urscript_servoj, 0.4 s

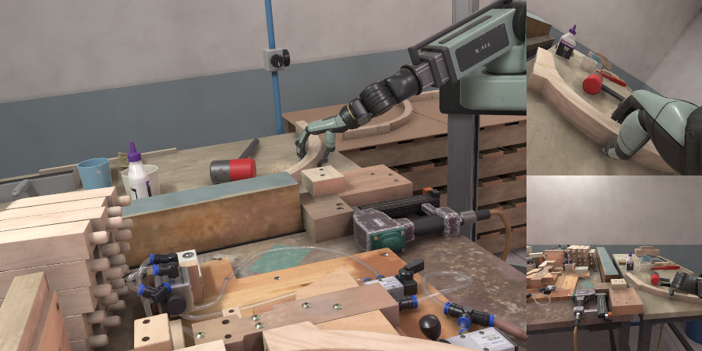R joints 39 71 17 22 -59 -33 79, 437 -427 2, 15 -33 -93, 21 -91 35, 34, tips 15 20 124, 23 69 126, 5 69 126, -12 70 122. Torso joints 627. Camera 1608 200 416, -79 -53 -32, -52 85 -10
servoj([0.6882, 1.2408, 0.017, 0.022, -1.0384, -0.5808, 1.3810])
rq_move(166)
set_thumb([0.015, 0.020, 0.124])
set_index([0.023, 0.069, 0.126])
set_middle([0.005, 0.069, 0.126])
set_ring([-0.012, 0.070, 0.122])
set_torso([0.627])

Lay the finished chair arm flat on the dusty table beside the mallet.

servoj([0.6878, 1.4125, 0.015, 0.020, -0.8527, -0.6815, 1.1492])
rq_move(118)
set_thumb([0.015, 0.011, 0.124])
set_index([0.021, 0.080, 0.125])
set_middle([0.004, 0.080, 0.125])
set_ring([-0.012, 0.082, 0.122])
